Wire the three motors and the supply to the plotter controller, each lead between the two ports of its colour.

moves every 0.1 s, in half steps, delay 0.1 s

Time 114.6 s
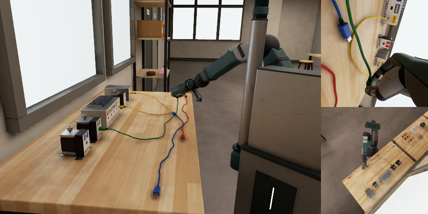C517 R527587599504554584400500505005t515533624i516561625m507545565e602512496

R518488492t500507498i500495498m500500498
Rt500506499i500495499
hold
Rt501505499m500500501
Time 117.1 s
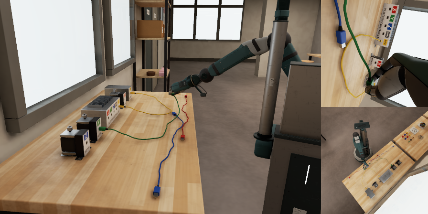C517 R519584596471554579406500465004t515534624i515562625m507545564e628509531

B567504563
B564504560
B560504556
B554503550
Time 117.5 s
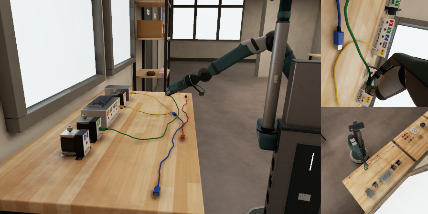C517 R513584594456554572415500448004t515534624i515562625m507545564e633509551

B548503543
R500500500 B541502537
B533502530
B525501522
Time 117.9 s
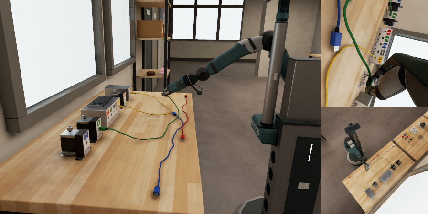C517 R509584592447554565423500436004t515534624i515562625m507545564e633509567

R501498498 B517501514
R502498501 B508501507
B504501506
B507501512
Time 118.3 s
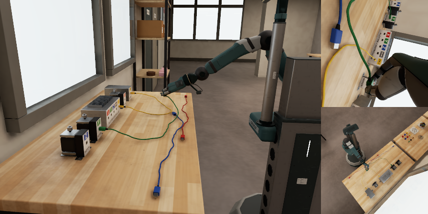C517 R508584593444554562426500433004t515534624i515562625m507545564e633509573

B515501521
R500500502t500506498 B524502529
R500500500 B531502535
B537502541
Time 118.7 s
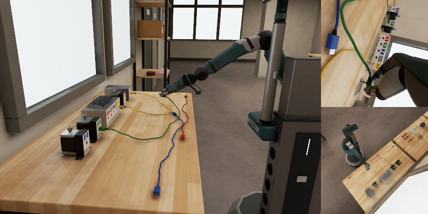C517 R506584588440554559430500428004t515534624i515562625m507545564e632509576

R500500500 B543502548
B549503556
R500500500 B554503563
B558504568
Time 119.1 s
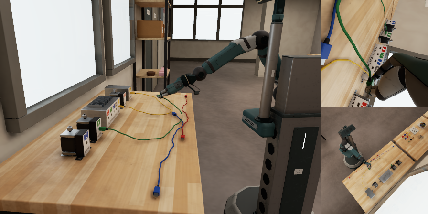C517 R502584579432554549442500419004t515534624i515562626m507545564e629509587

B561504573
R500500498 B564505576
B565505578
B566505579
